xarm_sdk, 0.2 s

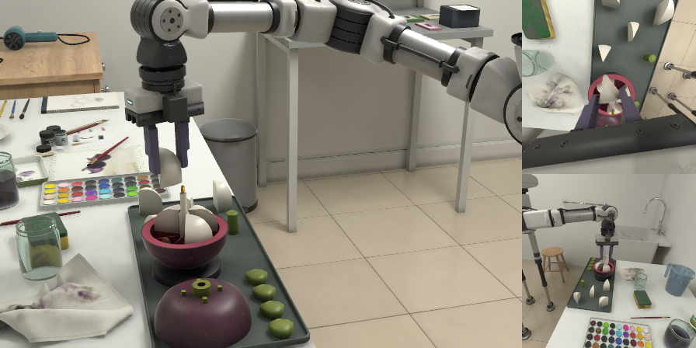R 818 -22 173, 0 0 -100, -84 -55 0, 37. Camera 694 1032 568, -2 -93 -37, -100 2 -1
arm.set_servo_cartesian([817.8, -21.7, 172.6, 179.8, 0.2, -56.8])
arm.set_gripper_position(287)

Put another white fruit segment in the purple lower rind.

arm.set_servo_cartesian([824.5, 1.5, 178.9, 179.8, 0.2, -82.1])
arm.set_gripper_position(250)
